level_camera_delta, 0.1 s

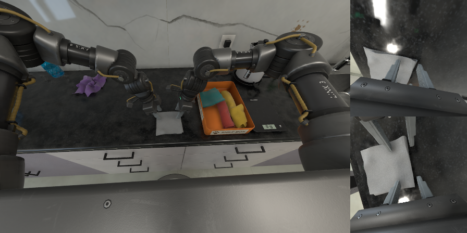R 15 498 360, -30 95 -2, -5 0 100, 44. L -84 498 354, 29 96 1, -5 1 100, 44. Base. Head -3 56. Camera 522, 0 83 56, 100 0 0

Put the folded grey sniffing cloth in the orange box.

R500503501 L500503501500500500500 B500500500
